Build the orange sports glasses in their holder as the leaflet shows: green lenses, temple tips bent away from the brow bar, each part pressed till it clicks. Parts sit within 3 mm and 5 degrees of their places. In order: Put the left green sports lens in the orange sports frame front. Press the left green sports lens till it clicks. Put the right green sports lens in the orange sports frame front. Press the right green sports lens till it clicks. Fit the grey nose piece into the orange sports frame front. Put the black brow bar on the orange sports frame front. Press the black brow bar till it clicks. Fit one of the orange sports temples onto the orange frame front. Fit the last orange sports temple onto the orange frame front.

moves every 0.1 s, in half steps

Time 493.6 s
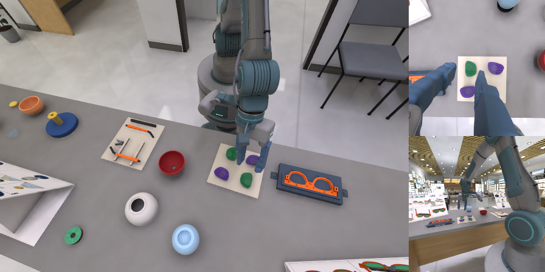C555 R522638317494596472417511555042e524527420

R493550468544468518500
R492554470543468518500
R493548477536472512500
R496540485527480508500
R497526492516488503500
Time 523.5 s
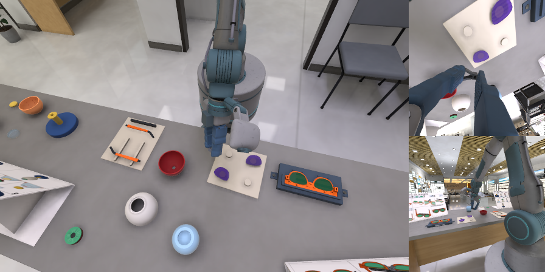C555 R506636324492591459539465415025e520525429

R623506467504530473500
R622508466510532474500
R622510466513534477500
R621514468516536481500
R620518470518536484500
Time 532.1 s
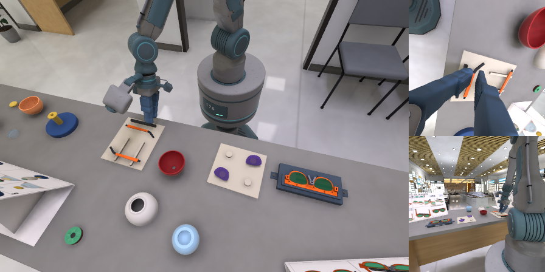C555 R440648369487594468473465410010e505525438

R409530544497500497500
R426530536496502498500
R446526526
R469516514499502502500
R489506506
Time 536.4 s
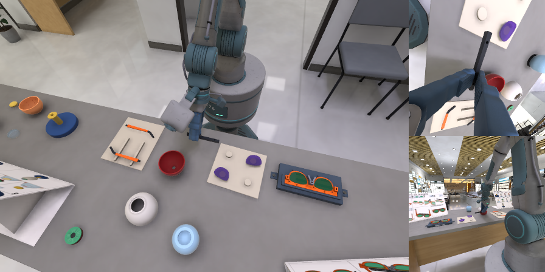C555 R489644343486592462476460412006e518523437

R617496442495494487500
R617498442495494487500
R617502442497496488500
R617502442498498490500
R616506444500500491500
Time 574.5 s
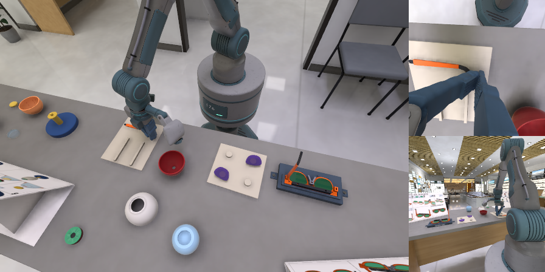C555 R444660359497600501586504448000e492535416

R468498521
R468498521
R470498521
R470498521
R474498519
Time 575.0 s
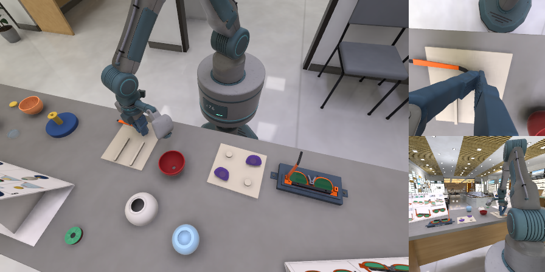C555 R434660365497600501586503448000e488535418

R477498516
R483498512
R489498510
hold
R499496502
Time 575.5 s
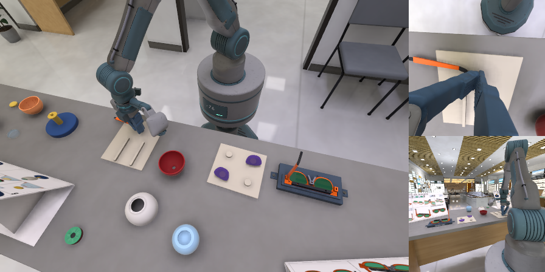C555 R430660367497600501586504448000e486536419

hold
hold
R502498501501500498500
hold
R502492501
R507478499499498502500
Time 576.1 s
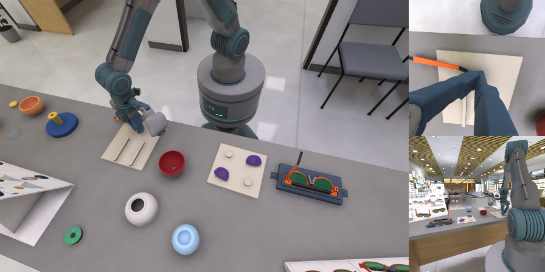C555 R430659367498600502586503448000e486536419

R504466500500492504500
R495460506505480509500
R483460512510466516515
R475462515514452522500
R473468516520442524500
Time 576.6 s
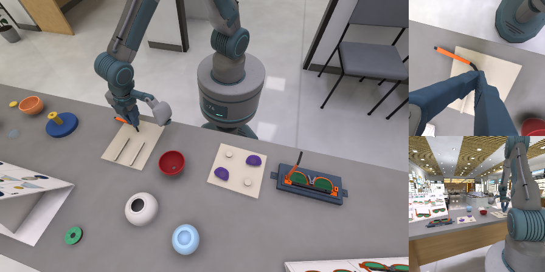C555 R427650369485599506595516472000e491532422

R470474517525440527500
R469482519530440525500
R471484520536440523500
R471488520538444522500
R471492520541446521500
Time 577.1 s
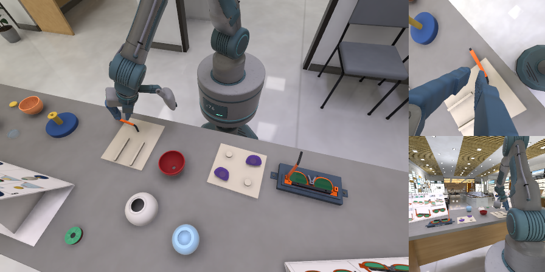C555 R419645374457589516587536534015e495531422

R469496519546448519500
R471498520550450516500
R471502520553454514500
R470508521558456514500
R474514519557460511500
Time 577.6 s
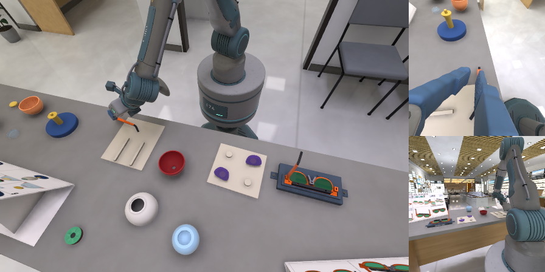C555 R410646379435570529555517582015e493535415

R476516518553466509500
R479520517545476508500
R485526513533484504500
R492520507521490503500
R497508505
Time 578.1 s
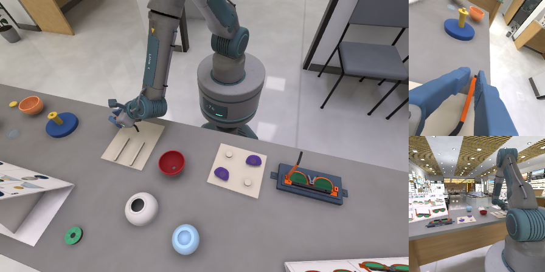C555 R405652382424554536535487593015e488542406

hold
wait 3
R502498501
hold
R503498499
hold
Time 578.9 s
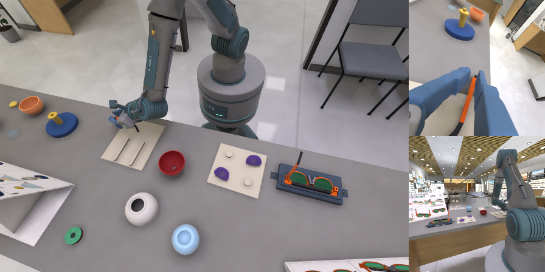C555 R405653382424554536535487593015e488542405

hold
hold
R506502511500512500500
R508506517500522500500
R506510511501516498500
R502510505
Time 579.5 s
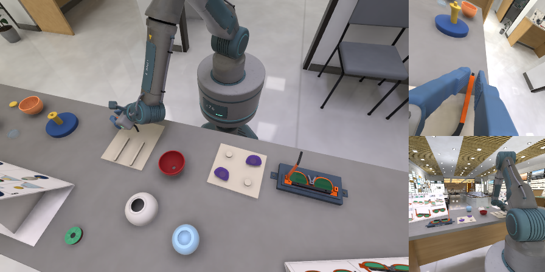C555 R406654384429554544544486589015e486544403

R503516503
R502520501
R500514500
R502506501
hold
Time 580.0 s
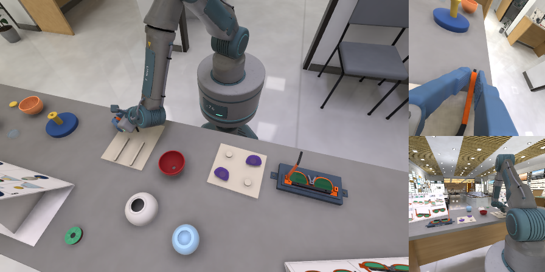C555 R406658384429554544544486588015e484546401

hold
hold
R502498501500500500485
hold
hold
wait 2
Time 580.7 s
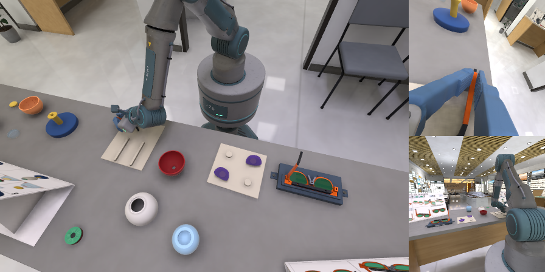C555 R406658384429554544544486589008e484546401

hold
hold
hold
R501486503
R504472502
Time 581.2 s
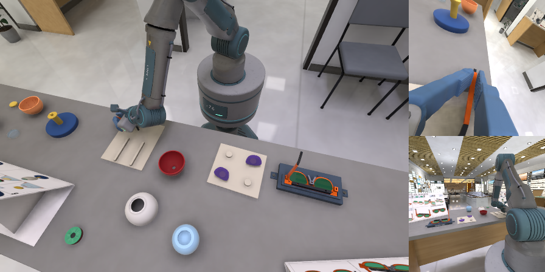C555 R406657384429554544544486589008e485546401

R521460503493502501500
R543452502483502499500
R570442497464508497500
R589438488444516492500
R605440478433518487500
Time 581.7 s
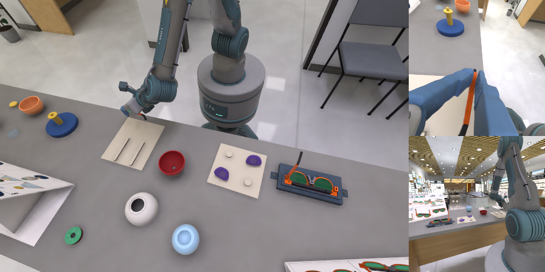C555 R423643382433568529551513585008e499532416

R610446472430520481500
R614452464432522475500
R615456461435522470500
R618458455438522467500
R620460456444522465500
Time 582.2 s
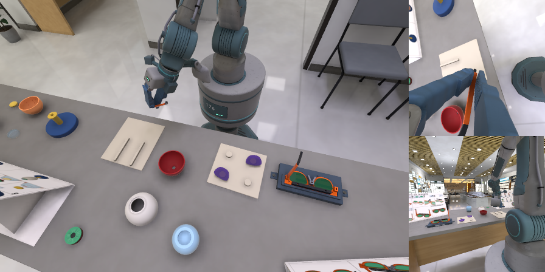C555 R450632373452588496571541558008e518522445

R620464454451522462500
R619466454457522460500
R619468452463524461500
R621470453469524463500
R622472451475524464500
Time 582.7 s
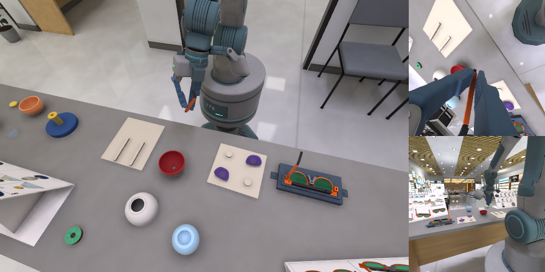C555 R483623361478593470592530525008e526522461

R620474450481526465500
R618476449487526467500
R619480452489528471500
R619482452491530472500
R620484450494532471500
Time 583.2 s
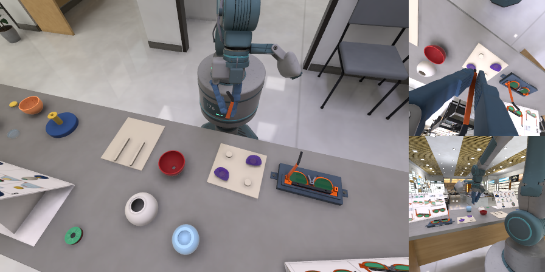C555 R518617347495592462600502493008e524522460

R618486449494534471500
R617490446496536471500
R617492448498538475500
R615496447501540478500
R614500445503544484500
